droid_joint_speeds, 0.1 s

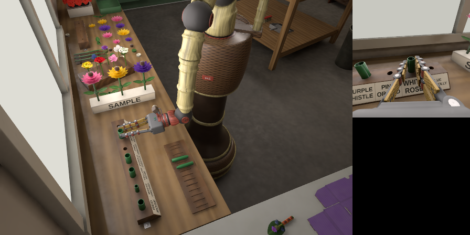R joints 6 47 65 58 -124 74 -9, 640 -282 927, 49 -85 -18, -86 -50 1, 23. Torso joints 417. Base. Camera 1239 148 1772, -65 -20 -73, -30 95 0

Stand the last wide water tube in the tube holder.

[0.00, 0.01, 0.00, -0.01, -0.01, 0.00, 0.00, 0.74, 0.000, 0.000, 0.000, 0.00]
